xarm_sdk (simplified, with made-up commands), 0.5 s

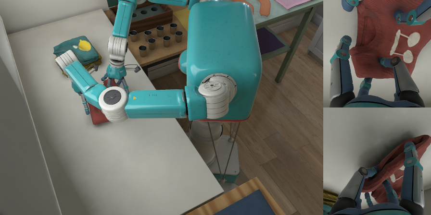R 440 31 828, 13 18 -98, 56 80 22, 3, tips 0 -4 123, 78 0 121, 0 12 123, -81 0 120. L 538 93 828, -21 -3 -98, -97 -11 21, 3, tips 0 12 122, 75 0 122, 0 -5 125, -85 0 117. Base. Camera 176 875 1799, 4 -61 -79, -100 -8 1
right.set_servo_cartesian([439.6, 30.9, 828.2, 167.4, 0.2, 145.2])
right.set_gripper_position(20)
right.move_thumb(0.0, -4.2, 122.6)
right.move_index(78.4, 0.0, 121.1)
right.move_middle(0.0, 12.1, 122.9)
right.move_ring(-80.9, 0.0, 120.1)
left.set_servo_cartesian([537.9, 93.2, 828.5, 167.9, -0.3, -83.6])
left.set_gripper_position(20)
left.move_thumb(0.0, 11.6, 122.1)
left.move_index(75.1, 0.0, 122.0)
left.move_middle(0.0, -4.7, 124.6)
left.move_ring(-85.3, 0.0, 117.3)
base.move(0.0, 0.0, 0.0)

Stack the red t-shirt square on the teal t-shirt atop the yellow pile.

right.set_servo_cartesian([439.4, 30.8, 832.8, 167.4, 0.2, 145.1])
right.set_gripper_position(0)
right.move_thumb(0.0, 19.0, 105.0)
right.move_index(78.3, 0.0, 121.2)
right.move_middle(0.0, -21.9, 96.3)
right.move_ring(-85.0, 0.0, 117.2)
left.set_servo_cartesian([537.2, 92.9, 833.8, 167.9, -0.3, -83.7])
left.set_gripper_position(0)
left.move_thumb(0.0, -11.2, 106.6)
left.move_index(74.9, 0.0, 122.1)
left.move_middle(0.0, 29.9, 91.7)
left.move_ring(-85.1, 0.0, 117.8)
